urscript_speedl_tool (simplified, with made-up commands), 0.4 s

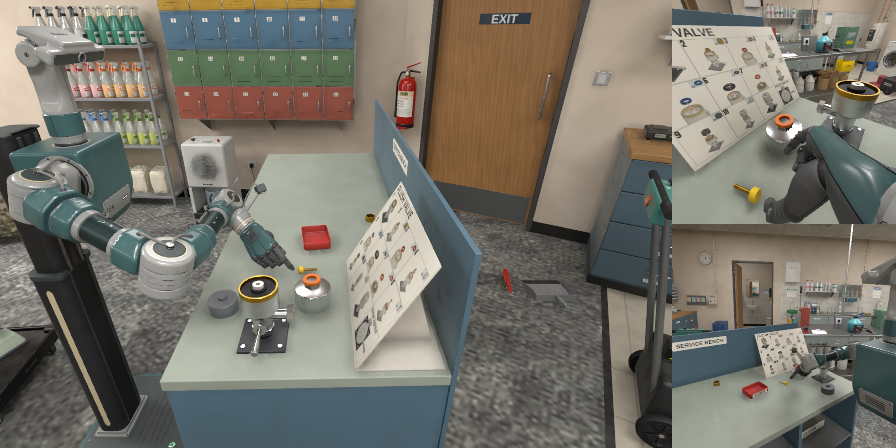R -143 573 887, 56 80 22, 39 -2 -92, 46, tips 15 5 123, 15 89 124, 7 43 74, -10 40 66, -21 39 59. Base. Camera 648, 0 46 89, 100 1 0

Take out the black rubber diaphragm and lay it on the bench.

speedl(in_tool([0.005, 0.149, -0.161, 0.20, -0.55, -0.37]), a=5)
rq_move(181)
set_thumb([0.002, 0.029, -0.028])
set_index([0.002, -0.028, -0.027])
set_middle([0.000, 0.000, 0.000])
set_ring([0.000, 0.000, 0.000])
set_little([0.000, 0.000, 0.000])
set_base([0.000, 0.000, 0.000])
